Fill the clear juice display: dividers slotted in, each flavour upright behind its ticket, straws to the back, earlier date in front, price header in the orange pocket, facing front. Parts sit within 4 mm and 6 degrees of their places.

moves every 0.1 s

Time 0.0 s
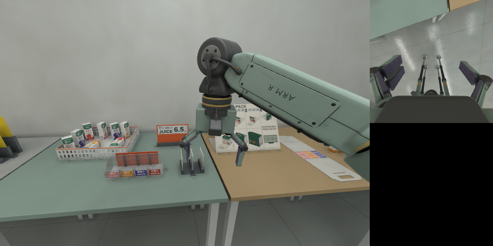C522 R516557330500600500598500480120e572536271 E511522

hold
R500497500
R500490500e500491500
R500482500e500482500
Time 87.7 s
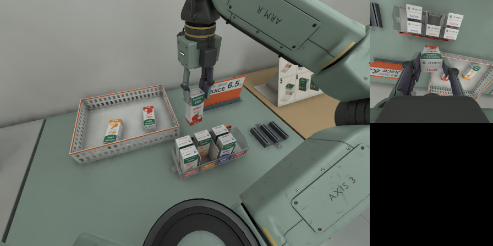C548 R509562336500600500413500451047e575537286 E515548

R556492482499506500500e521500451
R556492482499506499500e516495447
R557493482500506499500e513495446
R554496483500506500500e508495448
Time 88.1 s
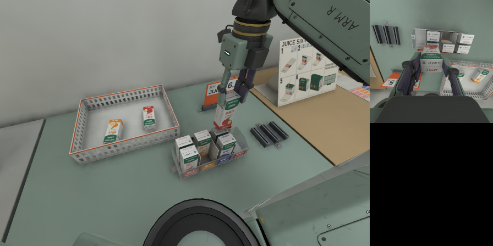C548 R532560329500600500409500459047e582537265 E515548

R545501486500505500500e505497457
R532505489500503500500
R517505494
R507502498
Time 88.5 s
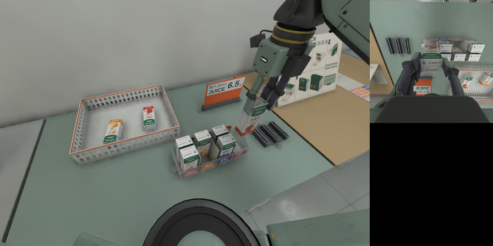C548 R546561324500600500407500463047e585538252 E515548

hold
hold
hold
hold
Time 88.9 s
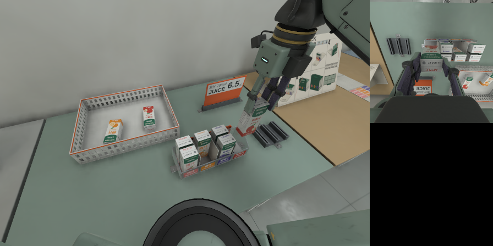C548 R546561324500600500407500463047e585538252 E515548

R499508501
R499519501
R500531500e504509493
R500539500e502503486
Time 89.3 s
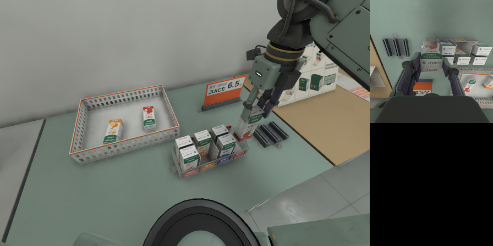C548 R546571325500600500407500463047e586541251 E515548

R500543500e503506487
R500543500
R500540499
R500534499
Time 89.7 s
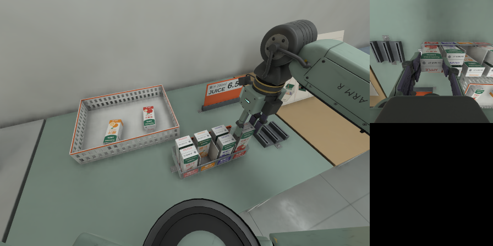C548 R546588325500600500407500463047e588546247 E515548

R500525500
R500515500
hold
R500501500
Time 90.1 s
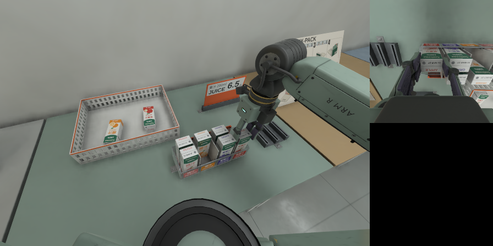C548 R546594325500600500407500463047e589550247 E515548

hold
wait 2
R500500500500500500510
R500500500500500500506
hold
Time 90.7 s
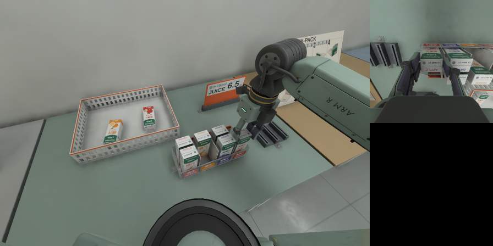C548 R546594325500600500407500463053e589550247 E515548

hold
R499498500
R499486500
R497473501501501500500
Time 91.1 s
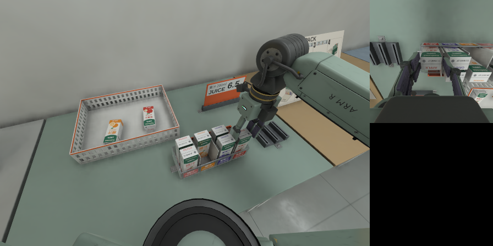C548 R546590325500600500407500464053e589549247 E515548

R487464505502501500500
R474466509504502501503
R460481513506503502500
R453499516508503503503
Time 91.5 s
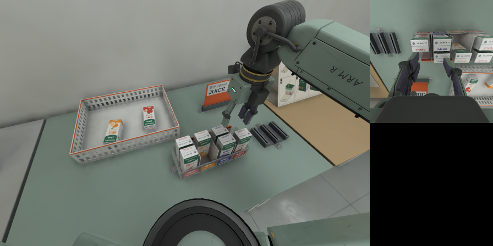C548 R534580329498600506406501467057e586541252 E515548

R449510517509503504500e498504530
R448513518509504504500e499509535
R449514518509504503500e497508538
R448515517509503503503e494510543
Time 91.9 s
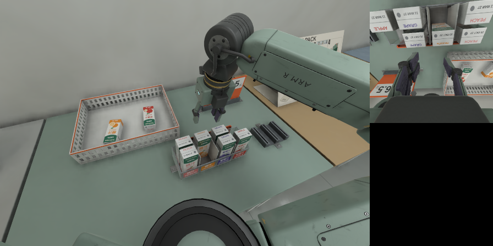C548 R513585336495598519404501472058e584542266 E515548

R447515517510503503500e491507543
R449515518509504503500e486501542
R449514518509504503500e482504547
R448515517509503503503e479503546
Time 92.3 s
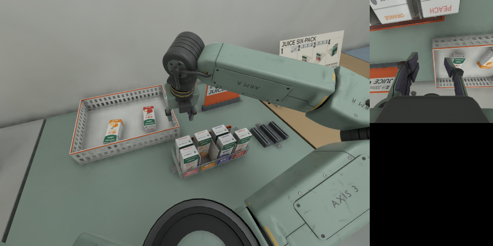C548 R492590343493595531403501477061e579543285 E515548

R449515517510503503500e475506548
R448515517510503503500e470507549
R448515517510503503500e465506548
R452516517509503502503e463512546
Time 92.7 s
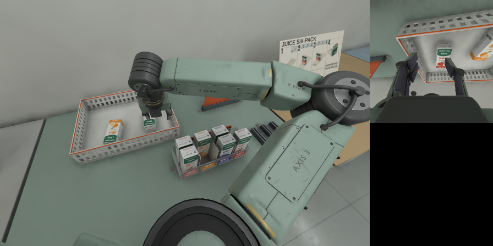C548 R470597350492590544402500481064e566545304 E515548

R462516513507503501500e467513538
R473515509505502501500
R487509505503501501500
hold
